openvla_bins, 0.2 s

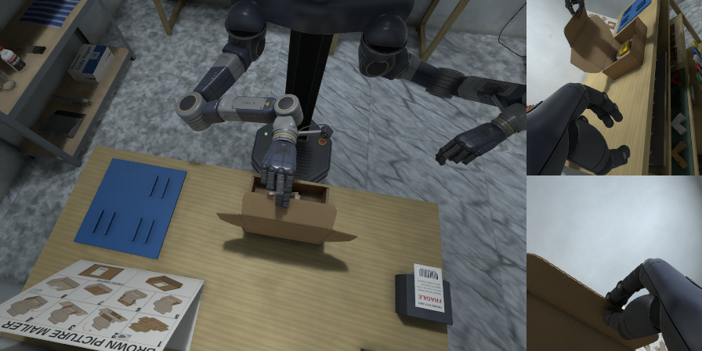R 43 60 598, -12 97 23, -12 22 -97, 0, tips 15 38 124, 24 51 126, 7 51 124, -10 41 57, -21 41 52. L 561 -52 775, -16 60 79, 93 -18 33, 32, tips 15 -23 124, 24 -70 125, 6 -70 125, -10 -40 66, -21 -39 60. Base. Camera 1668, -2 -39 -92

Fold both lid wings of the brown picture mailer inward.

129 125 138 100 124 131 0 128 128 128 128 128 128 128 128 128 127 129 128 128 128 128 128 128 128 128 128 128 86 128 128 128 128 128 128 128 128 128 128 128 128 128 128 128 128 128 128
